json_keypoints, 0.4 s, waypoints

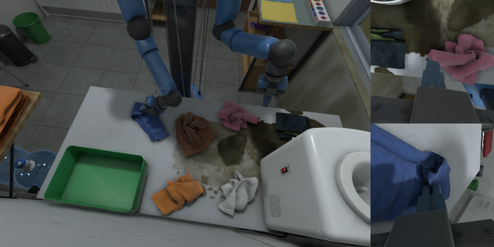R 388 -124 781, -4 -76 -65, -4 -65 76, 5. L 375 432 953, 18 17 -97, -15 -97 -20, 0. Base. Camera 823 145 1540, -45 -5 -89, -14 99 2
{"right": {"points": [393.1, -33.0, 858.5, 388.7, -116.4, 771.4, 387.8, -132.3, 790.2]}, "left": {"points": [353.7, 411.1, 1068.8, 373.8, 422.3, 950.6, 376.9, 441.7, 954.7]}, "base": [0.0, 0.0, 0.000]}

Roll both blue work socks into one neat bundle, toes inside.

{"right": {"points": [391.6, -59.5, 879.8, 388.0, -118.8, 775.1, 387.2, -135.3, 786.3]}, "left": {"points": [353.5, 410.6, 1069.1, 373.5, 421.9, 951.0, 376.6, 441.3, 955.0]}, "base": [0.0, 0.1, 0.000]}
